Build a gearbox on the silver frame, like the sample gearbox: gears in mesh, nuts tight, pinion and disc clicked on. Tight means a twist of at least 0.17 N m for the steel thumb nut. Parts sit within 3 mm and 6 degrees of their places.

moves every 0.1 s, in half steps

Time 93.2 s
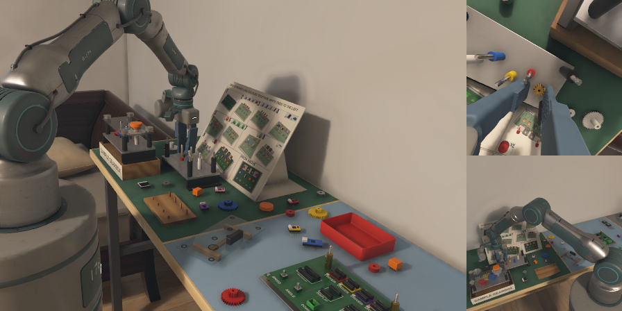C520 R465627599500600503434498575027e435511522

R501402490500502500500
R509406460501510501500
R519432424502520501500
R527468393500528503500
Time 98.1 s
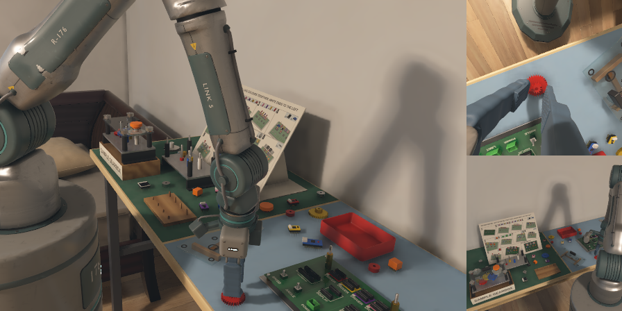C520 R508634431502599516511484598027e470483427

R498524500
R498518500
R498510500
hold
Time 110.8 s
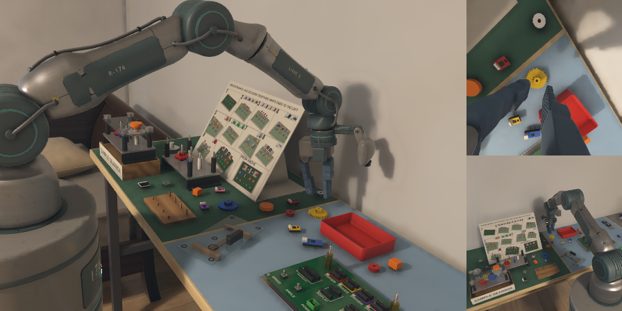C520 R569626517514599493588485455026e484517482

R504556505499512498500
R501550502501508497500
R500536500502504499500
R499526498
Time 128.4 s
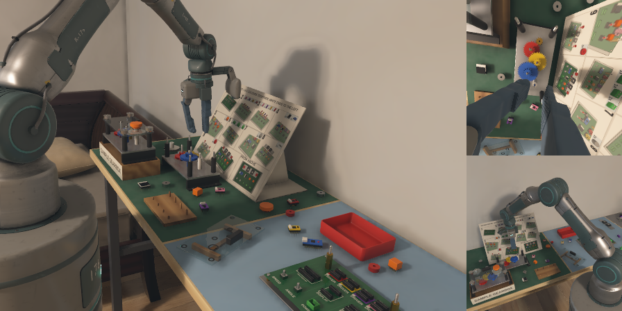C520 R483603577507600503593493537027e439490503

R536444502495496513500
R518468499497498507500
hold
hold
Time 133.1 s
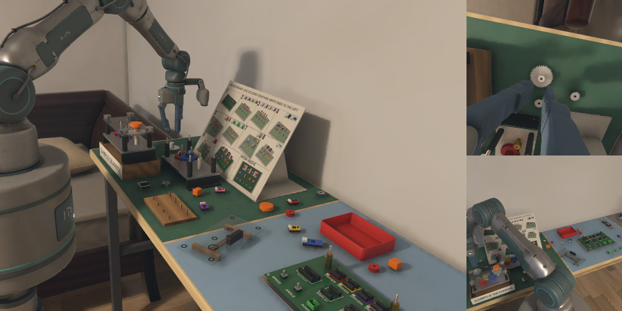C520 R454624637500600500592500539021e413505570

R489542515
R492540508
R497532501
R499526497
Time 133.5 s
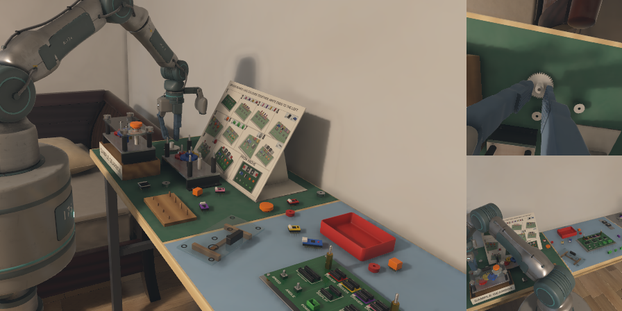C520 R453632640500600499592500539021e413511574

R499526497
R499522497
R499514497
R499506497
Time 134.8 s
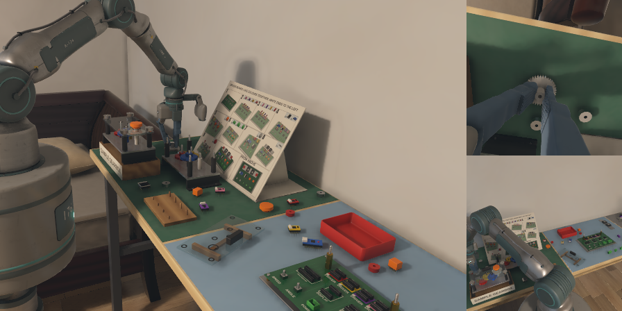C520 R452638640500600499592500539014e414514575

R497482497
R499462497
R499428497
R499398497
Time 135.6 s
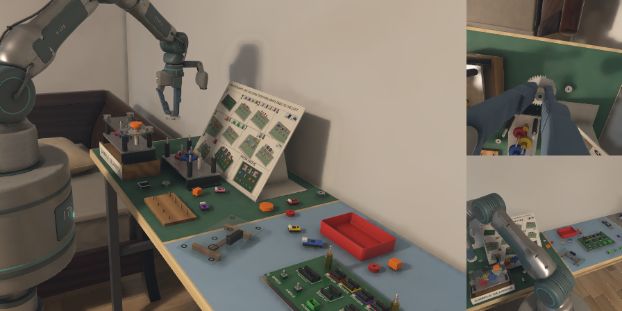C520 R453604639501600500594499534014e409496565

R502368490499514502500
R503368486498514499500
R508372475498516499500
R515378463500518500500
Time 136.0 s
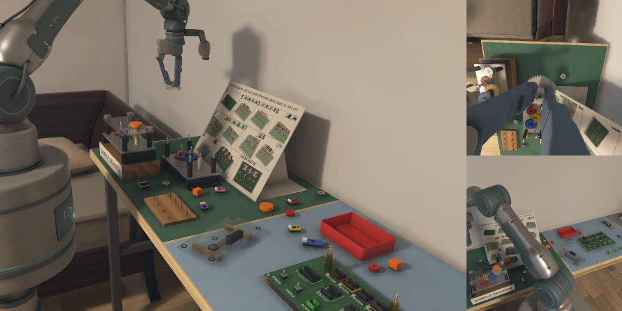C520 R454577636500600500597500524014e405486557

R526394438500518502500
R534412415500518502500
R543442396500518500500
R547466385498516500500
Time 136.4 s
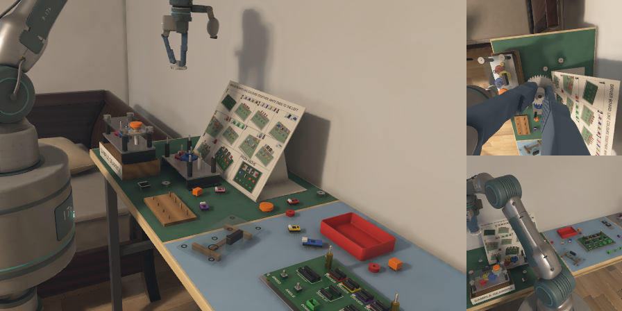C520 R460560623499600501599500512014e405476544

R549484381498514500500
R552496382498514500500
R553508381498516500500
R549518381498516498500
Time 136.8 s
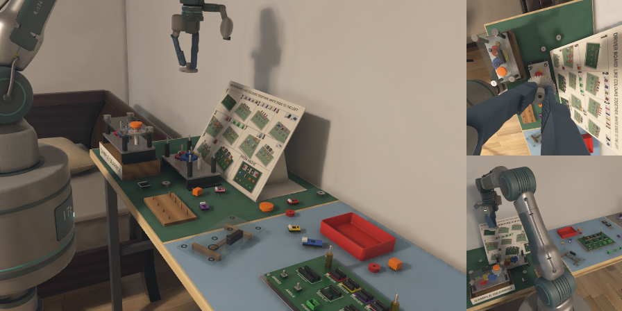C520 R472558595499600500600501499014e405470531

R546540392498518498500
R539566405498518498500
R531594428500518500500
R521612448500518500500
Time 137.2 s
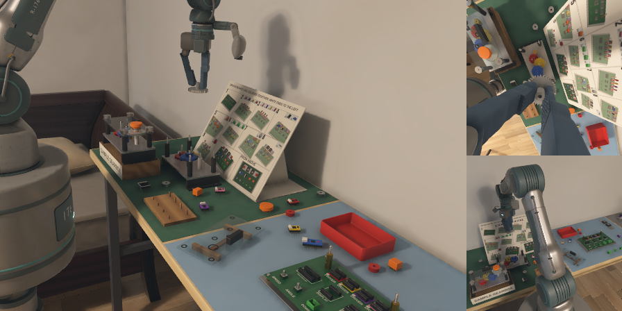C520 R480569577499600500599501488014e409470525

R512622468500516498500
R505624481500514498500
R502618489500514498500
R500606492500512498500
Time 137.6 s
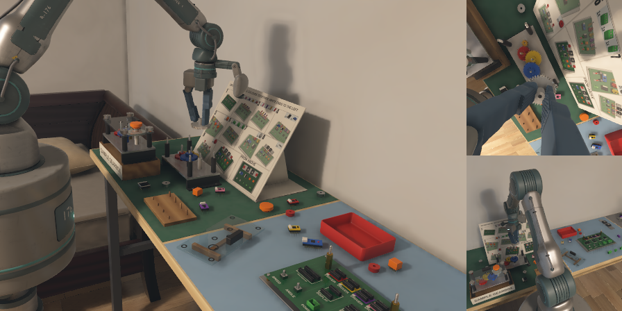C520 R483598570499600500597501475014e419476529

R500578494500508498500
R498548494502506499500
R497520497
hold
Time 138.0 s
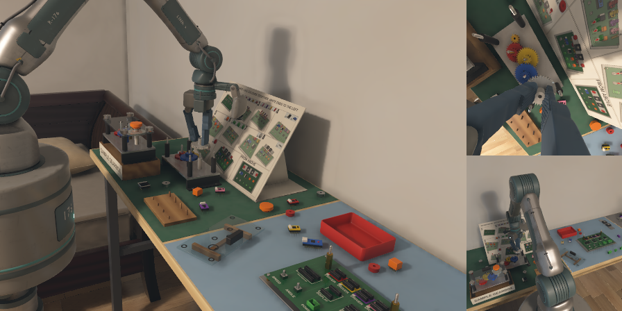C520 R483610570499600500596501470014e424481532

R499496498
hold
hold
hold
R498504501497498497500
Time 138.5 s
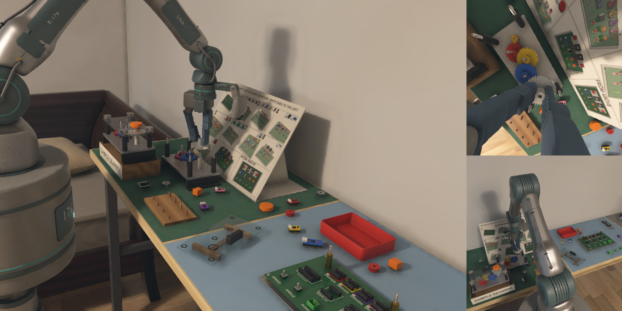C520 R483610570500600500596500471014e424481532

R497512503496496495500
R497518503496496495500
R496516501497496497500
R498508501
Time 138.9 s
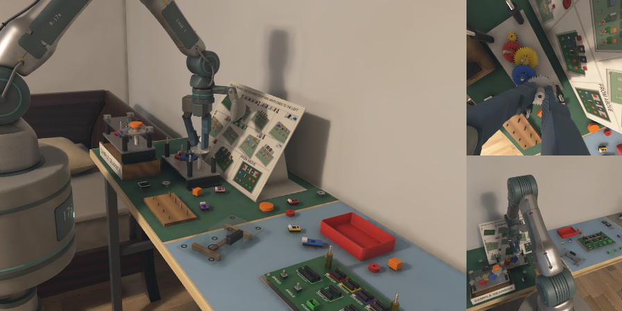C520 R483614571502600498596497473014e424482534

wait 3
R497498497
hold
R497500497
R497504497
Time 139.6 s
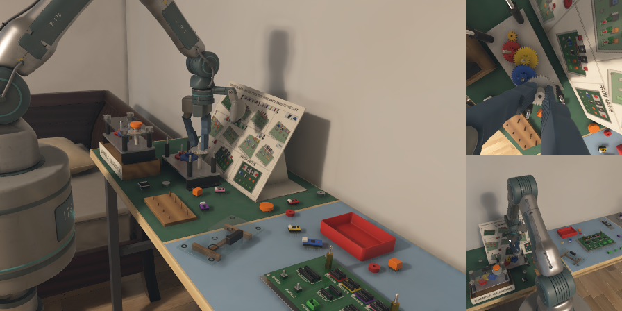C520 R483614571503600497596497473014e424483534

R497508497
R499508498
R499508498
R497510497
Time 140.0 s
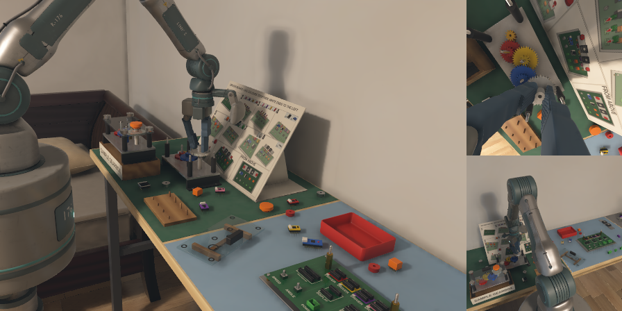C520 R483616571503600498596497473014e425484535

R499510496
R499508496
R499506496
R499508496
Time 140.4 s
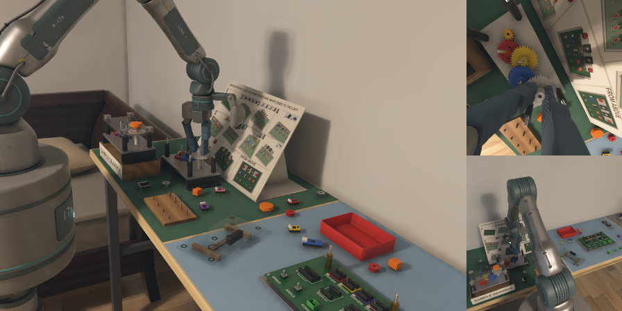C520 R483619571502600498596497473014e426485536

R499506496
hold
hold
R499498496500500500514
R499498496500500500506
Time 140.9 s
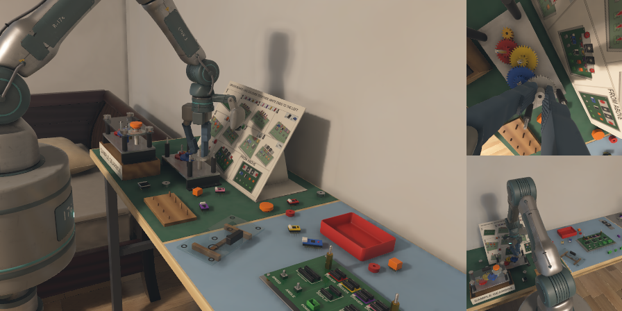C520 R483620571502600498596497473014e427485536

hold
hold
hold
R498496501
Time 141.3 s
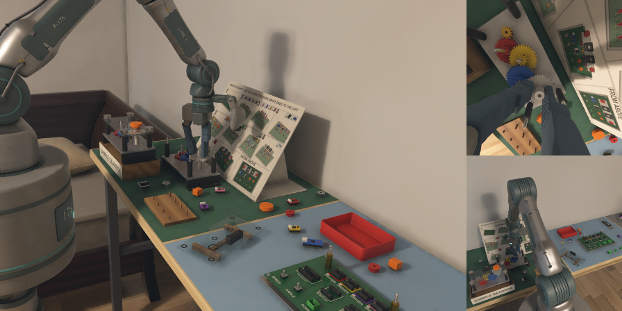C520 R483620570502600498596497473020e427485536

R499492498
R499478498
R498462494500498500500
R501444481500488500500
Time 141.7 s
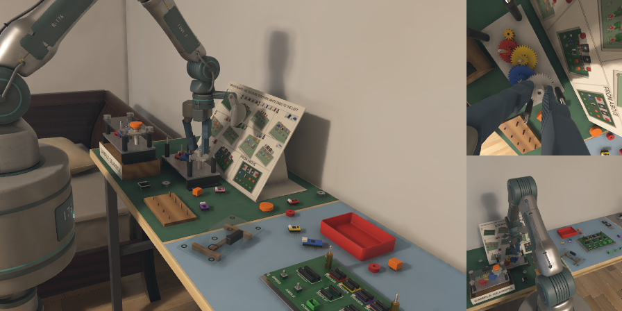C520 R483616570502600498596497474020e425483535

R506436461498472501500
R515458431498446500500
R521490407496424501500
R523510395496414500500
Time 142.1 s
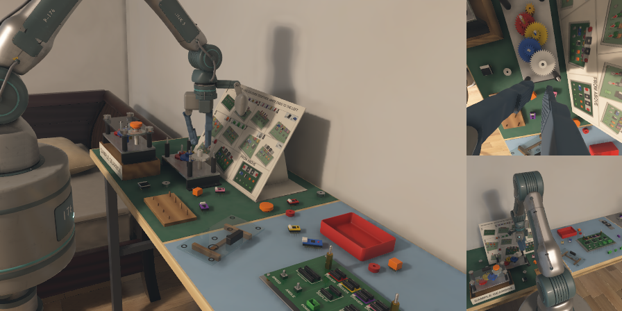C520 R486608557503600497599497510020e423478526

R523512394496412498500
R521512392497412497500
R523512392497412497500
R523512393498412496500
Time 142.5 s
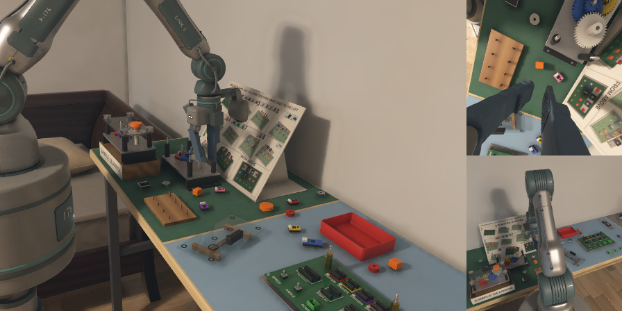C520 R491612535506600498573496568020e426477516

R523512393496412496500
R523512393496412495500
R522514395498412496500
R523514395499412496500
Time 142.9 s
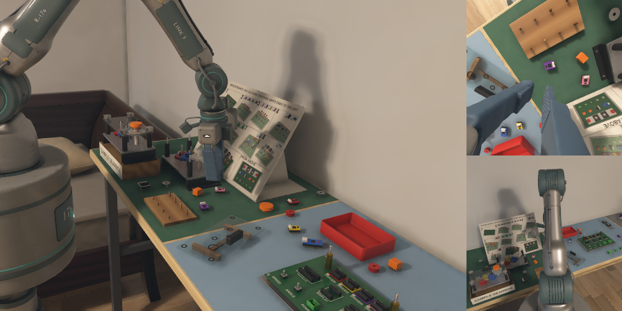C520 R496615512509600502518496598020e429477504

R522512395499412494500
R523512396500412494500
R521512396501412496500
R521512402501416496500
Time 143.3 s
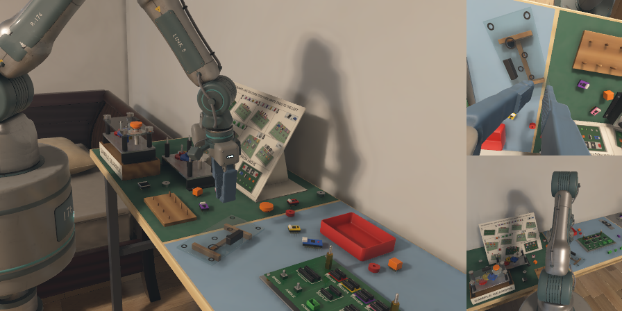C520 R501618490509599509455496589020e434481490

R518510411500424496500
R512508435500444497500
R507504460499464499500
R501500483499482499500
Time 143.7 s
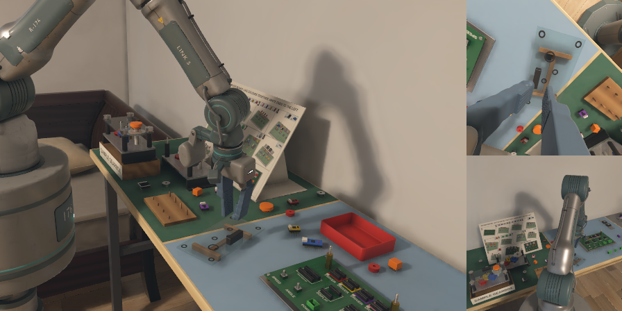C520 R504620476506599514423496564020e438485481

hold
hold
hold
hold
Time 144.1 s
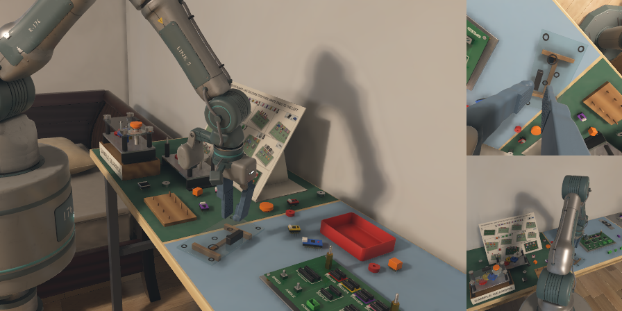C520 R504620475506599513420496560020e438485481

hold
R498498504
hold
R498498504
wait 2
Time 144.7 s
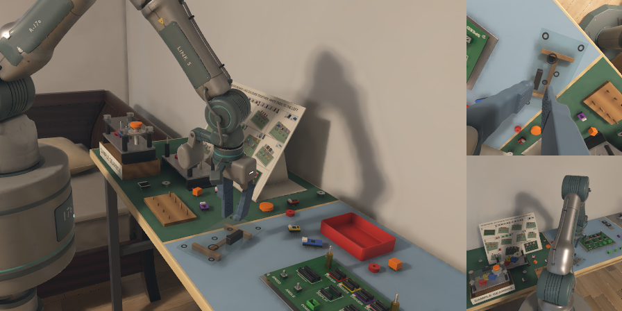C520 R504620475506599513420496560020e438485481

hold
R504512499500500500505
R512528499
R512538499498498501500
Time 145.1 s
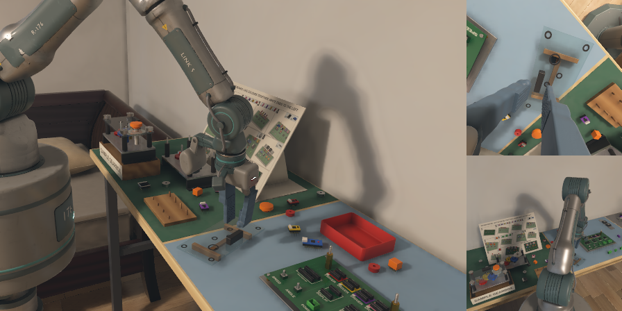C520 R506625475505599513420496560025e440488480

R504538499499498498497
R500534500
R497530500
R498524501
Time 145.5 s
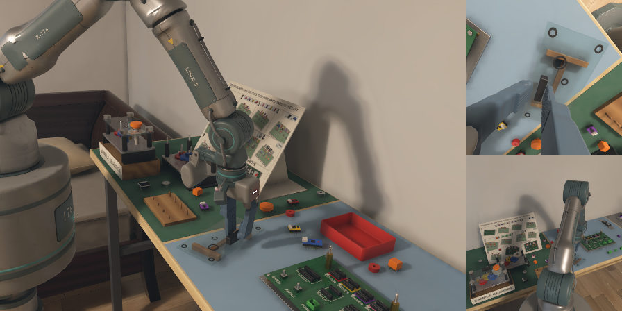C520 R507632474506599513420497560022e444493479

R497520502
R498510501
hold
hold
hold
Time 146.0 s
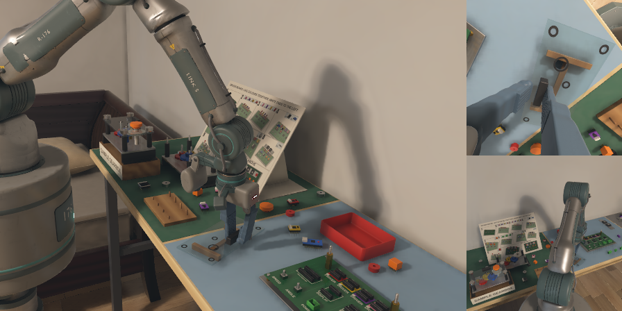C520 R507634474506599513420497560022e446494479

R498498501500500500485
hold
hold
hold
hold
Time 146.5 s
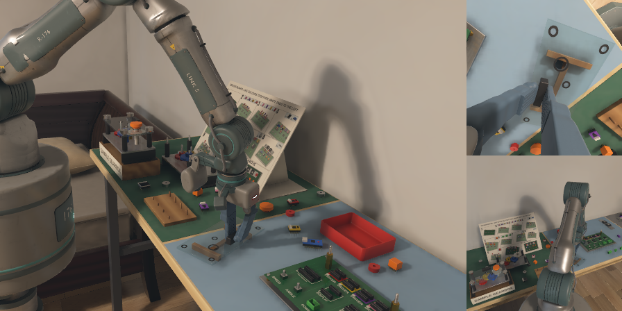C520 R507634474506599513420497560013e446495479

R498496501
R498482501
R498464504
R493434520500494500500
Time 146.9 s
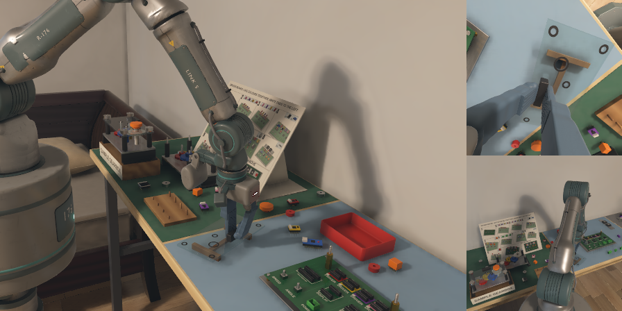C520 R507631475506599513420497560013e444492480

R488412541498486501500
R480410571498476501500
R472424598501468502500
R466442614501462502500
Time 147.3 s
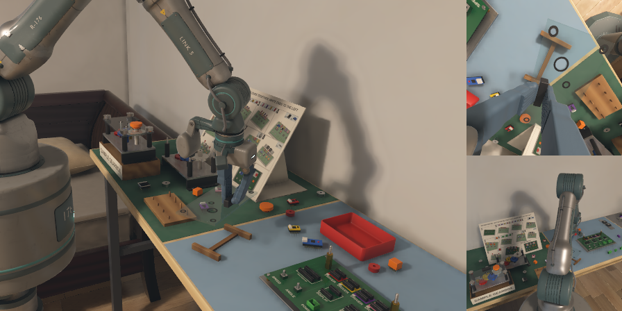C520 R503614488504599513411497546013e435482488

R464456620501462502500
R465474624502462499500
R464488625503462501500
R463496627502462501500
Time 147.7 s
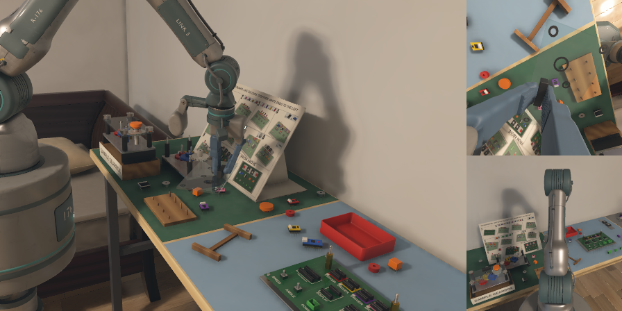C520 R496608514500599513402497520013e429477501

R463498628502464502500
R463498628502464500500
R462496627502464500500
R462498626502462500500
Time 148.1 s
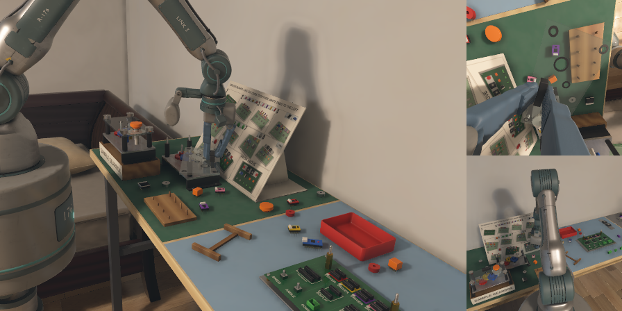C520 R489608541496599512400497494013e426477514

R464498626502462500500
R465498624502464500500
R464498623502464502500
R465498619502464501500
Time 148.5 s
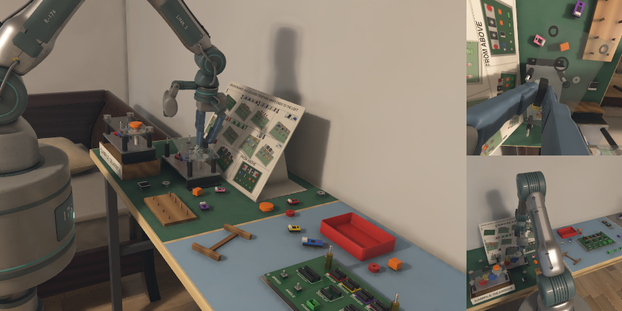C520 R482608564493599511405496470013e425479527

R469498608502468501500
R477496579504478502500
R485498548504486502500
R494498520503494499500
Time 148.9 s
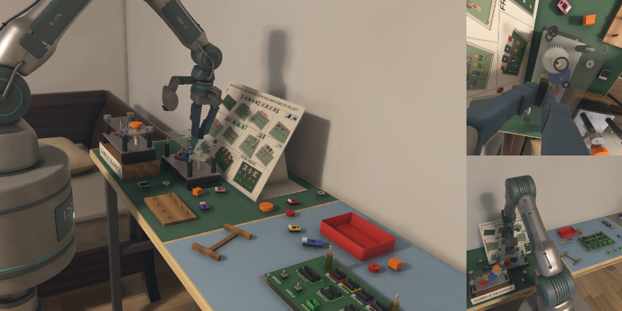C520 R477609585490599510413496451013e424483536

R497498505
hold
hold
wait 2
R499496495
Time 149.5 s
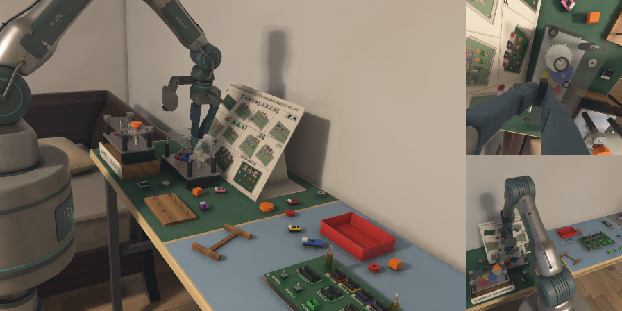C520 R476609586490599510413496450013e423483536

R500496493
hold
hold
hold
R498498499
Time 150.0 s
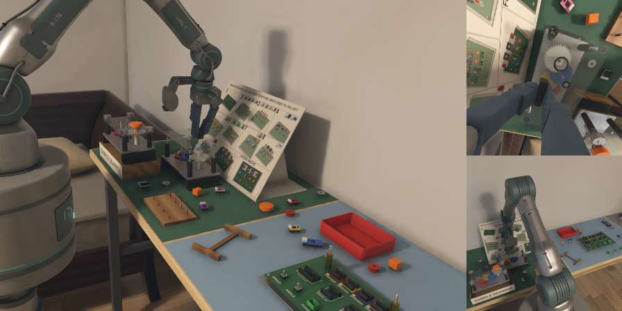C520 R477609585490599510413496450013e423483536

R498502499499498502500
R497504498
R497506498499500502500
R498508496
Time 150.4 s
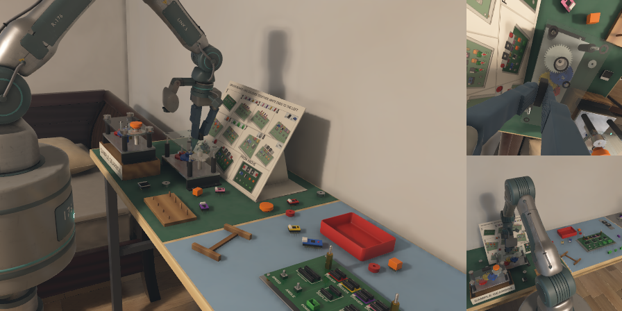C520 R477610585489599509414495450013e424484537

R498508496
R499508497
R498508499
R498508499
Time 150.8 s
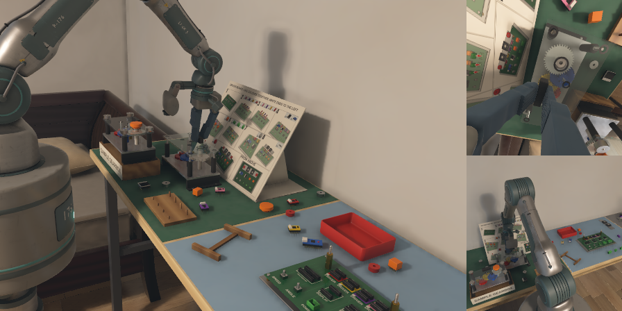C520 R477613585489599509414495450013e425485538

R497508498
R498508496
R499508497
R499508497
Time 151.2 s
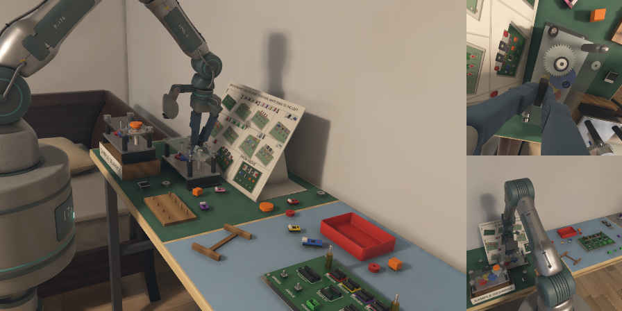C520 R476615585489599509414495450013e426486538

R498508499
R498506499
hold
hold
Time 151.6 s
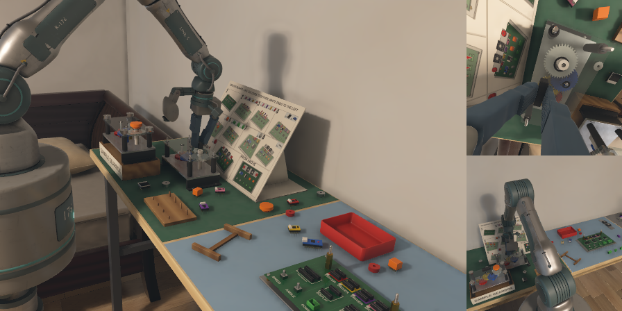C520 R477617585489599509414495450013e427487539

R498498496500500500518
hold
hold
hold
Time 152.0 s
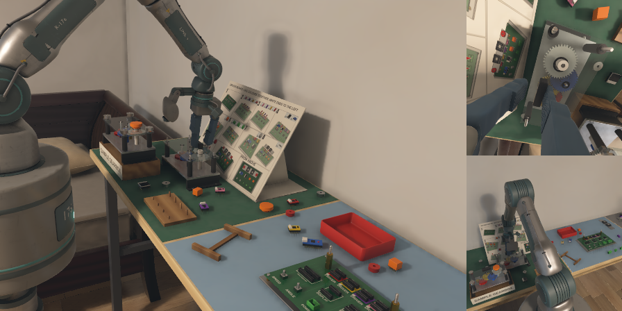C520 R476617585489599509414495450031e427487539

R498496499
hold
R497494498
R498480496
R497464494500496500500
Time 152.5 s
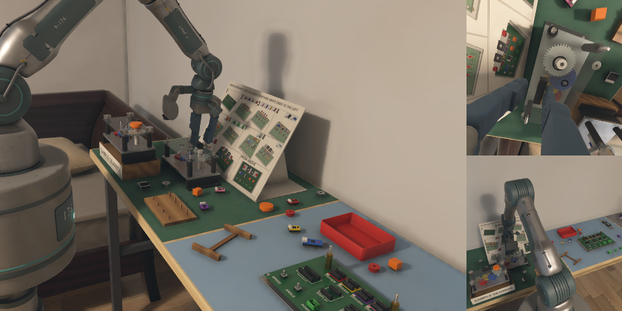C520 R476615585489599509414495450031e427486538

R486452476498480499500
R471450451496460500500
R457464424495438497500
R447486402494420495500
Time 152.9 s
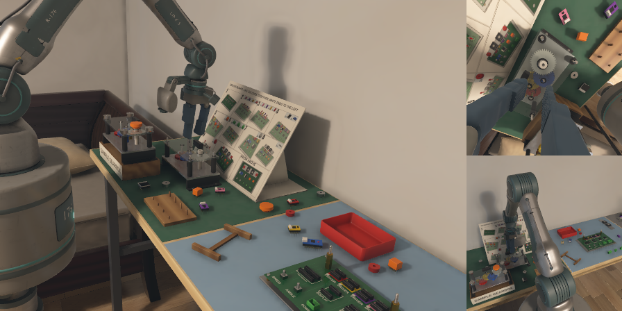C520 R470607573489599503436495424031e420479533

R446508399492412494500
R450524405491410491500
R457544421493414490500
R467558437495420491500
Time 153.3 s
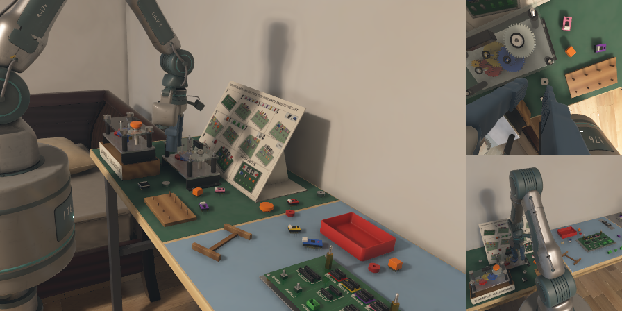C520 R461612557495600494487493401031e414473528

R478554459497438494500
R486538474498460496500
R491518487498482496500
R495504495498494498500
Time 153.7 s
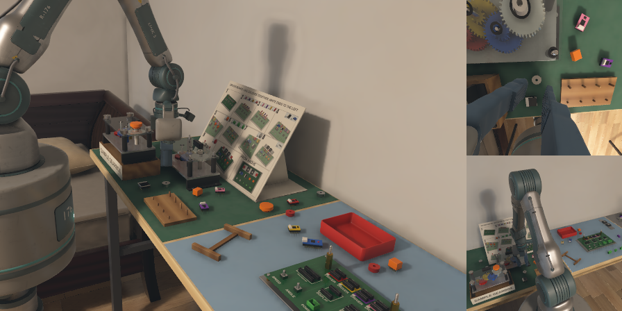C520 R458621551501600492519492402031e416475529

hold
hold
R500510498
R501526496500502500500
